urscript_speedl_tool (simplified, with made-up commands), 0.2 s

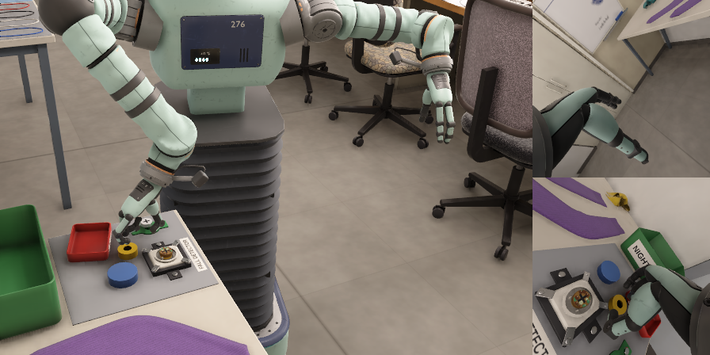R -213 677 908, 0 100 0, -73 0 -69, 29, tips 13 11 91, 13 67 91, 5 37 61. L 372 538 1143, 0 100 0, -21 0 98, 81, tips 13 10 103, 18 -89 104, 3 -89 105. Base. Camera 718, 2 51 86, 100 -4 0

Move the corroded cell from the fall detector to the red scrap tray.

right: speedl(in_tool([0.119, -0.085, 0.002, 0.00, -0.01, 0.89]), a=5)
right: rq_move(164)
right: set_thumb([0.000, 0.000, 0.000])
right: set_index([0.000, 0.000, 0.000])
right: set_middle([0.000, 0.000, 0.000])
left: speedl(in_tool([-0.001, -0.002, 0.001, 0.00, 0.00, 0.00]), a=5)
left: rq_move(0)
left: set_thumb([0.000, 0.000, 0.000])
left: set_index([0.000, 0.000, 0.000])
left: set_middle([0.000, 0.000, 0.000])
set_base([0.000, 0.000, 0.00])
